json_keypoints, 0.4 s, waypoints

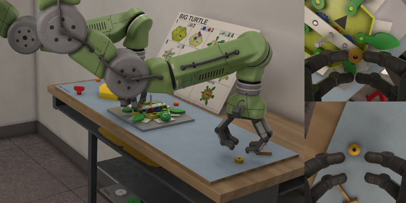R 500 -362 36, 0 0 -100, -49 87 0, 27, tips 18 -21 130, 18 21 131, -18 22 131, -18 -21 131. L 419 18 42, 0 0 -100, -78 -62 0, 18, tips 18 17 131, 18 -17 131, -18 -9 129, -18 8 127. Base. Camera -344 -1142 522, 55 77 -31, 82 -57 5
{"right": {"points": [499.2, -361.8, 156.1, 511.0, -382.1, 36.2, 488.1, -341.6, 36.1], "thumb": [18.5, -21.4, 130.2], "index": [18.4, 21.1, 130.6], "middle": [-18.4, 21.7, 130.5], "ring": [-18.4, -21.2, 130.5]}, "left": {"points": [419.5, 18.2, 161.6, 404.6, 6.1, 41.7, 434.2, 29.7, 41.6], "thumb": [18.3, 16.8, 130.6], "index": [18.4, -17.0, 130.8], "middle": [-18.4, -8.9, 128.7], "ring": [-18.4, 8.2, 127.5]}, "base": [0.0, 0.0, 0.000]}

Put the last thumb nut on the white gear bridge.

{"right": {"points": [500.0, -361.6, 155.9, 511.0, -381.6, 35.9, 488.3, -341.8, 35.9], "index": [18.4, 20.9, 130.5], "middle": [-18.4, 21.7, 130.4], "ring": [-18.4, -20.6, 130.4]}, "left": {"points": [412.9, 4.0, 161.5, 414.1, -19.7, 41.5, 411.6, 27.7, 41.5], "thumb": [18.3, 21.2, 130.9], "index": [18.4, -22.3, 131.0], "middle": [-18.4, -17.8, 129.6], "ring": [-18.4, 17.7, 129.6]}, "base": [-0.3, 0.5, 0.000]}
